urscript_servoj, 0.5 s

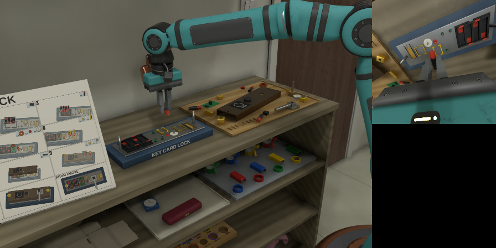R joints -16 13 87 -1 80 42, 758 203 113, 0 -1 -100, 43 90 -1, 13. Base. Camera 32 1051 592, 54 -72 -43, -81 -59 -4
servoj([-0.2855, 0.2227, 1.5209, -0.0087, 1.3956, 0.7302])
rq_move(226)
set_base([0.000, 0.000, 0.0000])

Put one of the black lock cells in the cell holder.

servoj([-0.4228, 0.3419, 1.3910, 0.0007, 1.4024, 0.7440])
rq_move(254)
set_base([0.000, 0.000, 0.0001])
